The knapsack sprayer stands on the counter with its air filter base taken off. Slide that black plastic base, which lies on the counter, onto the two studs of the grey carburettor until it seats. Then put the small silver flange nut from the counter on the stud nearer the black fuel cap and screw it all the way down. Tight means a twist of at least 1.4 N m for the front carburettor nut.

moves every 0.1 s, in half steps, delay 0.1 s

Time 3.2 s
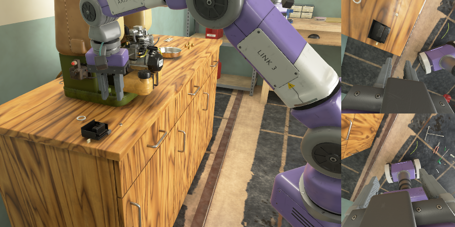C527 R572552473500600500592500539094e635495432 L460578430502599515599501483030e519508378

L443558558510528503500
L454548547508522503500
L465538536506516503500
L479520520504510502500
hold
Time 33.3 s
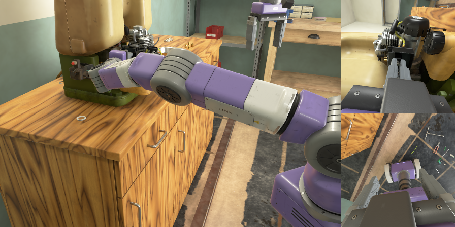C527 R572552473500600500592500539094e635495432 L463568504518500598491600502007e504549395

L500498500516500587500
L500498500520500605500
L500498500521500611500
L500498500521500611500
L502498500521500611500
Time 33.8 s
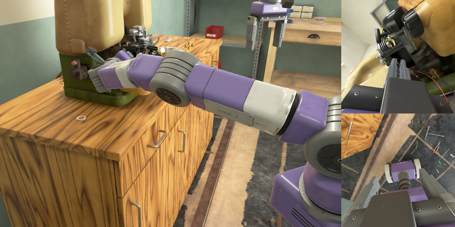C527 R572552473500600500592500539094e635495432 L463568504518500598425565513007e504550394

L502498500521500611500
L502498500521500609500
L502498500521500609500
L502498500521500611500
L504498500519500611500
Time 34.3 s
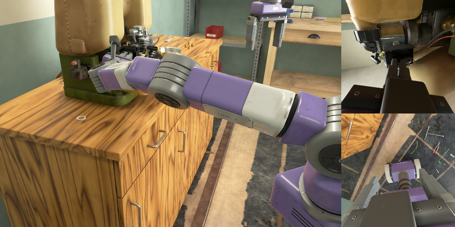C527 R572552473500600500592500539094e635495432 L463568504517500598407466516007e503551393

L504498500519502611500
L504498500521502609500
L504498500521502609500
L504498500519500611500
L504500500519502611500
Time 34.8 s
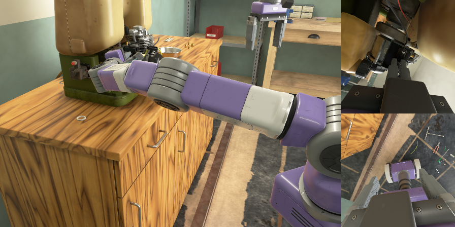C527 R572552473500600500592500539094e635495432 L463567504517500599483401503007e502553391

L504500500521502611500
L504500500521502611500
L504500500519500611500
L504500500519500609500
L502500500519500609500
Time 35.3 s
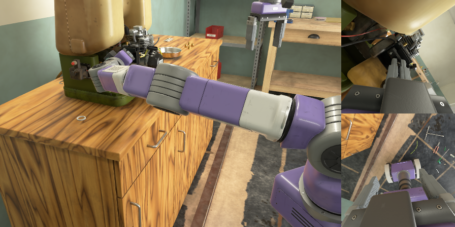C527 R572552473500600500592500539094e635495432 L463567504517500598577437486007e501555390

L502500500519500611500
L502500500519500611500
L502500500521500611500
L502500500521502611500
L502500500518500603500
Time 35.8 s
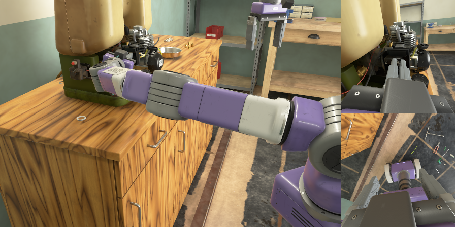C527 R572552473500600500592500539094e635495432 L463567504517500598591537484007e500557389

L502500500510500564500
L502500500505500523500
hold
hold
L502500500500500498510
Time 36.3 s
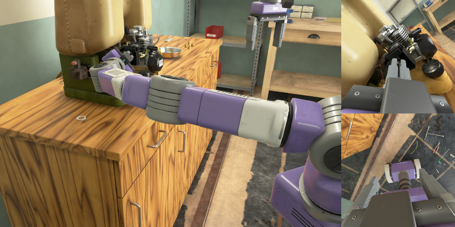C527 R572552473500600500592500539094e635495432 L463567504517500598562578489007e500559388

L502500500500500500509
hold
hold
hold
hold
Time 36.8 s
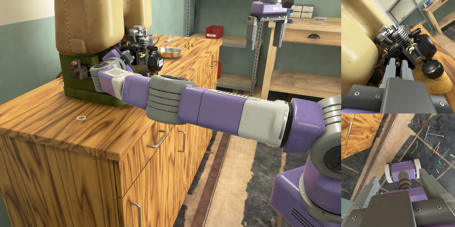C527 R572552473500600500592500539094e635495432 L463567504517500598562578489016e500559388

L498502500497500492500
L498500500492500453500
L500498500485500412500
L500500500481500393500
L500500500481500391500
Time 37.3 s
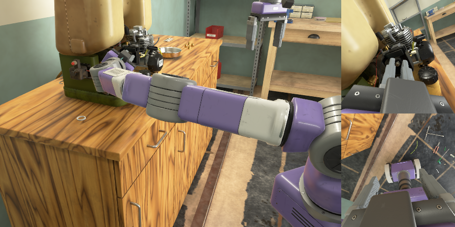C527 R572552473500600500592500539094e635495432 L463567504517500598585551485016e500558389

L500500500481500391500
L500500500479500389500
L500500500479500389500
L500498500481500391500
L500500502481500391500
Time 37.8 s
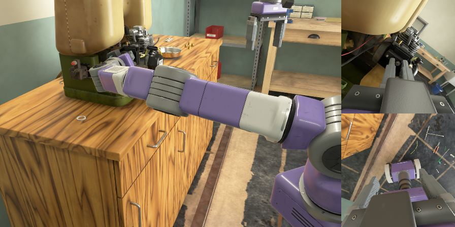C527 R572552473500600500592500539094e635495432 L463567504517500598585450485016e501555390

L500500500481500389500
L500500500481500389500
L500500500481500389500
L500500500479500391500
L500500500479500391500
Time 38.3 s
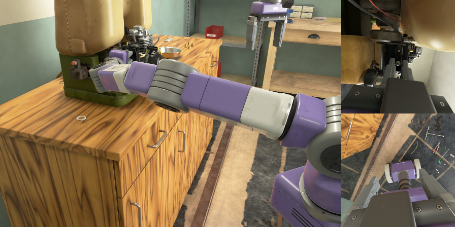C527 R572552473500600500592500539094e635495432 L463567504517500598499400500016e502553391

L500500500481500389500
L500500500481500389500
L500500500481500389500
L500500500479500389500
L500500500479500391500
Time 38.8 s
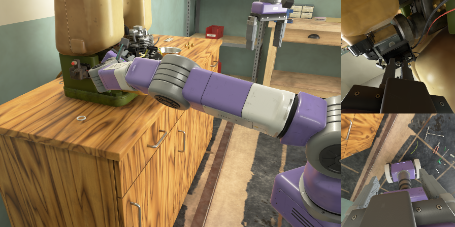C527 R572552473500600500592500539094e635495432 L463567504518500598414451515016e503551393

L500498502481500391500
L500500502481500389500
L500502500479500389500
L500500498479500391500
L500500500479500391500
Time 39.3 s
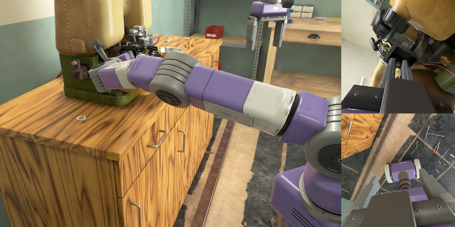C527 R572552473500600500592500539094e635495432 L463567504518500598416552515016e504550394

L500500502481500389500
L500500502482500397484
L500500500488500436500
L500500498495500477500
hold
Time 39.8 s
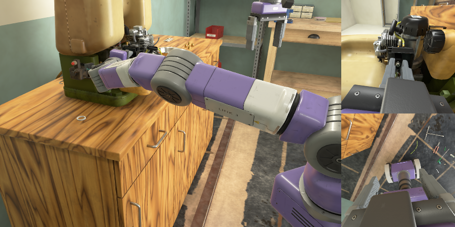C527 R572552473500600500592500539094e635495432 L463567504518500598489599502016e504549395

hold
hold
L498498500501498508500
L498498500509498545500
L498498500516500587500
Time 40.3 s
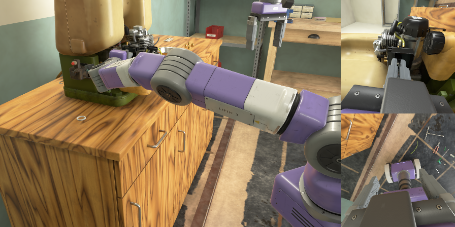C527 R572552473500600500592500539094e635495432 L463568504518500598488599502007e504549395

L500498500519500607500
L500498500521500611500
L500498500521500611500
L500496500521500611500
L500496500521500609500
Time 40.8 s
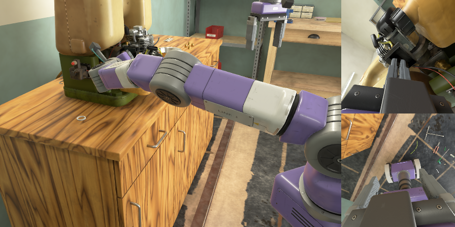C527 R572552473500600500592500539094e635495432 L463568504518501598414548515007e503550394

L502496500521500609500
L502496500521500611500
L502496500521502611500
L504496500521502611500
L504498500521500611500
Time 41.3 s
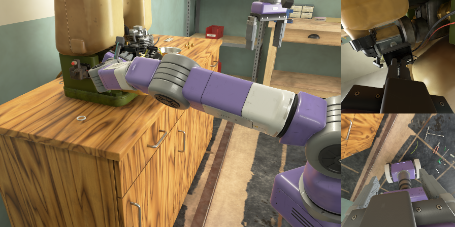C527 R572552473500600500592500539094e635495432 L463568504517501598417447515007e503551393

L504498500521502609500
L504498500521502609500
L504498500521502611500
L504500500519500611500
L504500500519500609500
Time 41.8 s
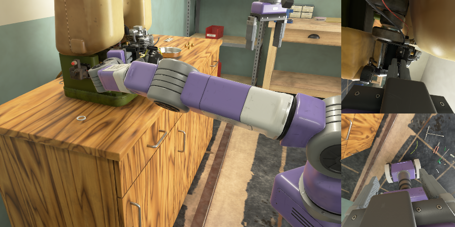C527 R572552473500600500592500539094e635495432 L462567504517500598505400499007e502553392

L504500500519502609500
L504500500519502611500
L504500500519500611500
L504500500521500611500
L502502500521500611500
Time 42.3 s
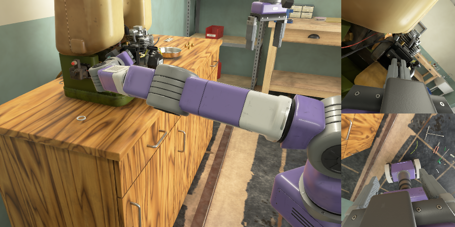C527 R572552473500600500592500539094e635495432 L463567504517500598588455485007e501555390

L502502500519500611500
L502502500519500611500
L502502500519500609500
L502502500518500601500
L500500500510500564500
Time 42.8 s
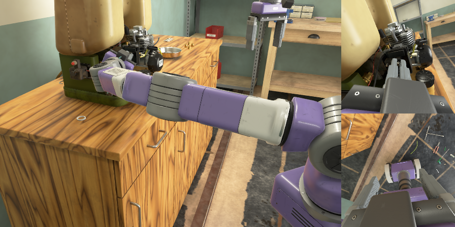C527 R572552473500600500592500539094e635495432 L463567504518500598582556485007e500558389

L500500500503500523500
L500500500502500504500
hold
hold
L500500500500500500510
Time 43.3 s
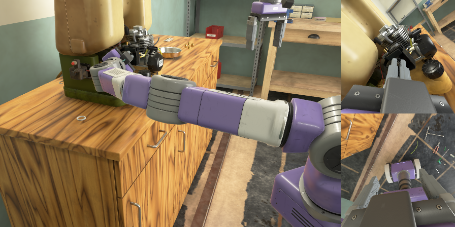C527 R572552473500600500592500539094e635495432 L463567504518500598563577489007e500559389

L500500500500500500509
hold
hold
L500500500499500492500
L500500500492500453500
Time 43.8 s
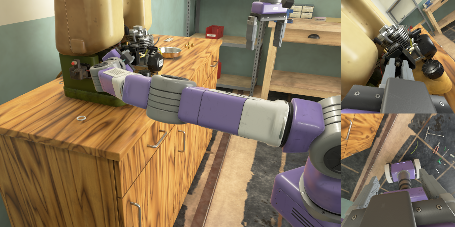C527 R572552473500600500592500539094e635495432 L463567504518500598563577489016e500559389

L500500500484500413500
L500500500480500395500
L500500500479500389500
L500500500481500389500
L500500500481500391500
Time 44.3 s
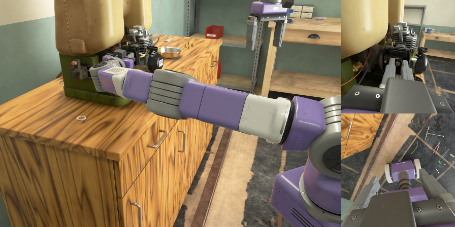C527 R572552473500600500592500539094e635495432 L463567504518500598598501482016e501557389

L500500500479500391500
L500498502479500389500
L502500500481500389500
L500500500481500389500
L500500500481500389500
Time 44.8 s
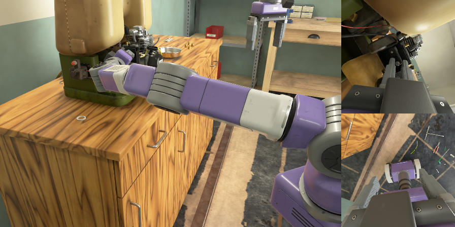C527 R572552473500600500592500539094e635495432 L463567504518500598549413491016e501554391

L500500500481500391500
L500500500479500391500
L500500500479500389500
L500500500481500389500
L500500500481500391500
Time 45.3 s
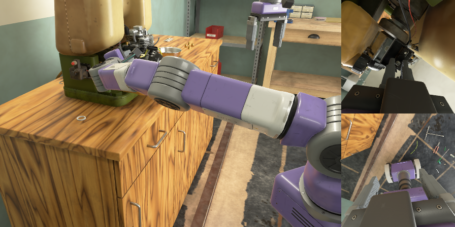C527 R572552473500600500592500539094e635495432 L463567504518500598450414509016e502552392

L500500500481500391500
L500500500479500389500
L500500500479500389500
L500498502481500389500
L500500502481500391500
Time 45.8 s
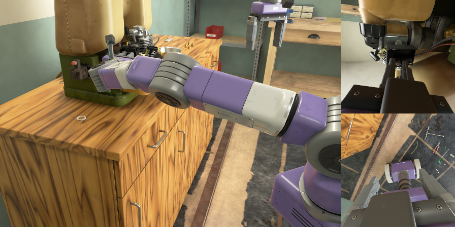C527 R572552473500600500592500539094e635495432 L463567504518500598402502518016e503551393

L500500500479500391500
L500500498479500389500
L500500500479500389500
L500500502479500389500
L500502502482500397484
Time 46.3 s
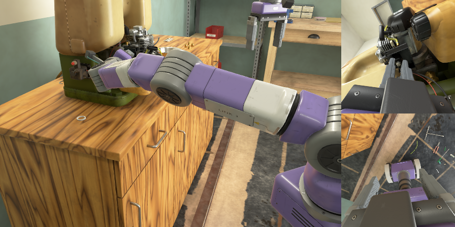C527 R572552473500600500592500539094e635495432 L463567504518500598453588508016e504550394

L500500500490498436500
L500502498495500477500
hold
L500498498501500508500
L500498500508500547500
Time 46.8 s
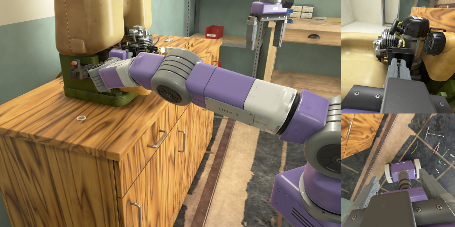C527 R572552473500600500592500539094e635495432 L463568504518500598490600501007e504549395

L500498500517500589500
L500498500521500607500
L500498498521500611500
L500498498519500611500
L500498498519500609500
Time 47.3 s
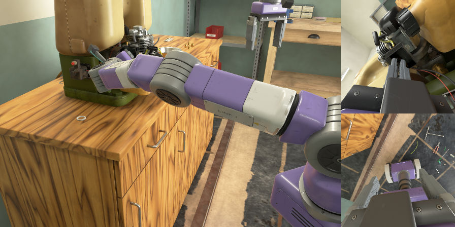C527 R572552473500600500592500539094e635495432 L463568504518500598419557515007e504550394

L500498500521500611500
L502496500521500611500
L502496498521500611500
L502496498521502611500
L502498498521502609500
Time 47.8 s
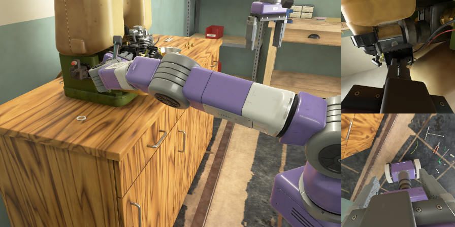C527 R572552473500600500592500539094e635495432 L463568504517501599412456516008e503551393

L504498498521500609500
L504498498521500611500
L504498498519502611500
L504498498519502609500
L504500498521502611500
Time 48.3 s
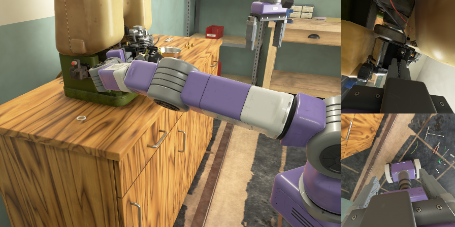C527 R572552473500600500592500539094e635495432 L463567504517501599494400502007e502552392

L504500498521502611500
L504500500519502611500
L504500500519502611500
L504500500519500609500
L502500500519500609500
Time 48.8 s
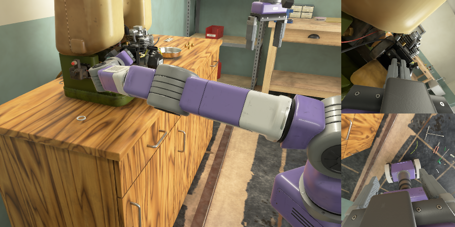C527 R572552473500600500592500539094e635495432 L463567504518500598583446485007e501555391

L502500500519500611500
L502502500519500611500e498502498
L502502500521500611500
L502502500521500611500
L502500500518500603500
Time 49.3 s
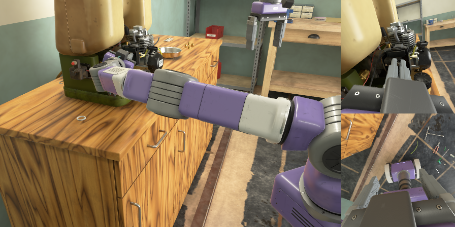C527 R572552473500600500592500539094e635495432 L463567504518500598587547484007e501557390

L502500500510500564500
L500500500503500523500
hold
hold
L500500500500500500510
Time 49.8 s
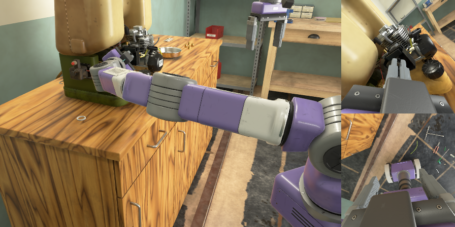C527 R572552473500600500592500539094e635495432 L463567504518500598562577489007e500558389

L500500500500500500509
hold
hold
hold
L500500500
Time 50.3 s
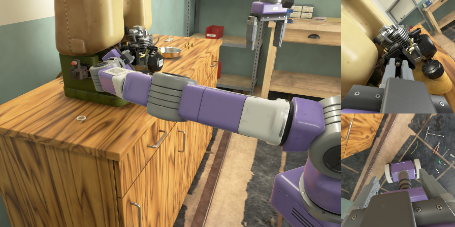C527 R572552473500600500592500539094e635495432 L463567504518500598562577488016e500558389

L500500500497500475500
L500500500488500430500
L500500500482500399500
L500498500481500391500
L500500500481500391500
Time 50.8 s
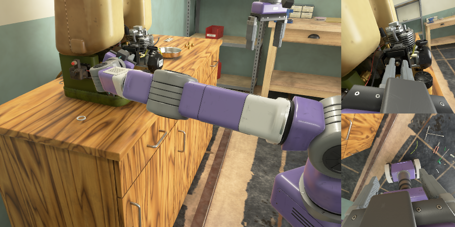C527 R572552473500600500592500539094e635495432 L463567504518500598593532483016e501557390

L500500500479500389500
L500500500479500389500
L500498500481500391500
L500500500481500391500
L500500500481500389500
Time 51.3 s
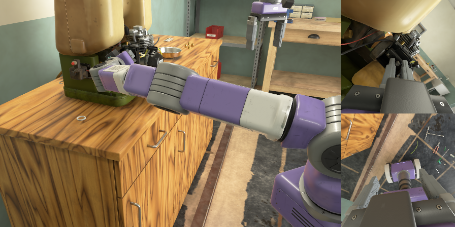C527 R572552473500600500592500539094e635495432 L463567504517500598574433487016e501554391

L500500500481500389500
L500500500479500389500
L500500500479500391500
L500500500481500391500
L500500500481500389500
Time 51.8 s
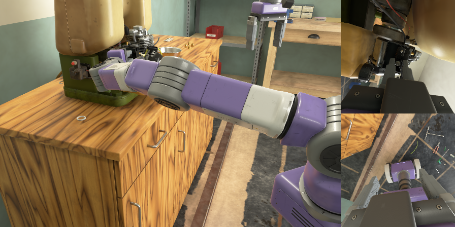C527 R572552473500600500592500539094e635495432 L463567504517500598479402504016e502552392

L500500502481500389500
L500500500481500389500
L500500500479500389500
L500500500479500391500
L500500500481500391500
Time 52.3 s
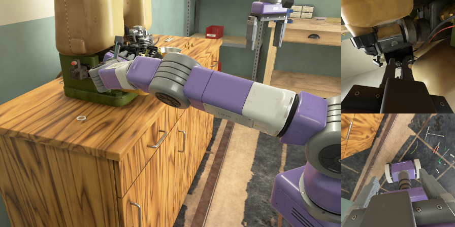C527 R572552473500600500592500539094e635495432 L463567504518500598403481517016e503550394

L500500500481500389500
L500500500479500389500
L500500500479500391500
L500500500481500389500
L500500502481500389500
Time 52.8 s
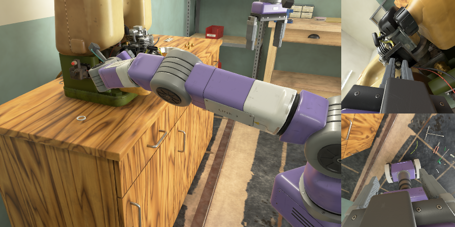C527 R572552473500600500592500539094e635495432 L463567504518500598429569513016e504550394

L500500502479500389500
L500500500484500415484
L500500500493500459500
hold
hold
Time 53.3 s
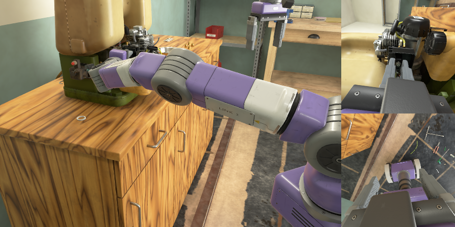C527 R572552473500600500592500539094e635495432 L463567504518500598491600502015e504549395

hold
hold
L502498500503500525500
L502498500512500570500
L502498500518500601500
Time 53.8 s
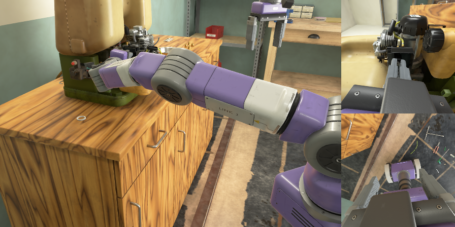C527 R572552473500600500592500539094e635495432 L463567504518501598476597504007e504549395

L500498500521500609500
L500498500521500609500
L500498500521500609500
L502498500519500611500
L502498500519500611500
